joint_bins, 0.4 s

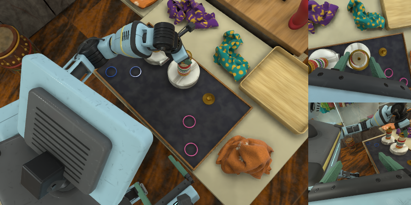R joints 77 33 0 139 -64 89 3, 304 -128 356, -3 92 -40, 100 2 -3, 110. L joints 104 27 -54 83 -121 96 29, 662 174 195, 40 -10 -91, -26 -96 -1, 59. Torso joints 386. Base. Camera 353 -151 1004, 11 29 -95, 80 -59 -9

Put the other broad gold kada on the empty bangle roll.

128 128 128 128 128 128 128 255 123 129 126 129 125 123 128 117 128 128 128 128
